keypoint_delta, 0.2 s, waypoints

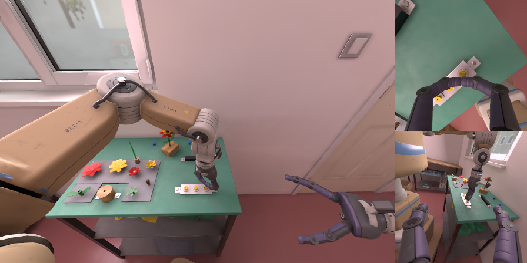R 259 363 162, -94 21 27, 23 -19 95, 126, tips 0 -74 146, 0 74 147. L 32 498 301, 5 100 5, 74 0 -67, 0, tips 0 6 129, 0 -6 130. Base. Camera 530, 0 60 80, 100 0 0

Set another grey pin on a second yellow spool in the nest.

R500500499500500501500499501 L491478527509500496493500507t500509501i500491501 B500500500
